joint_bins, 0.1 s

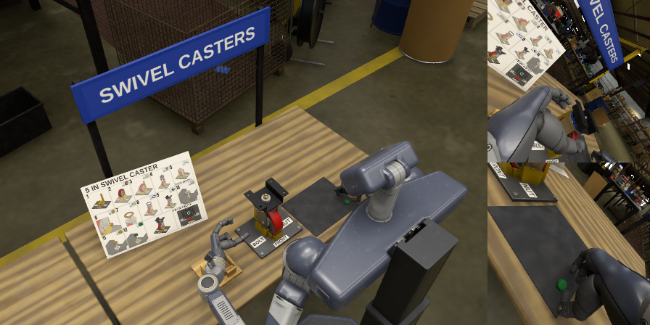R joints 106 4 -59 112 39 -98 -60, 345 -343 25, 0 0 -100, 91 42 0, 20, tips 17 23 107, 17 71 108, 6 43 74, -10 40 66, -21 39 59. L joints 107 61 -108 108 149 -44 -1, 400 200 234, 2 -100 0, -100 -2 10, 70, tips 15 -4 125, 24 -89 126, 7 -89 125, -10 -40 66, -21 -39 59. Torso joints 571. Base. Camera -310 731 1472, 55 -43 -72, -63 -78 -1

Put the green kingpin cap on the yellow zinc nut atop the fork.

121 129 135 126 130 127 127 52 128 128 128 128 128 128 128 128 128 128 128 128 128 128 128 128 127 128 127 128 128 127 186 128 128 128 128 128 128 128 128 128 128 128 128 128 128 128 129 128 128 128
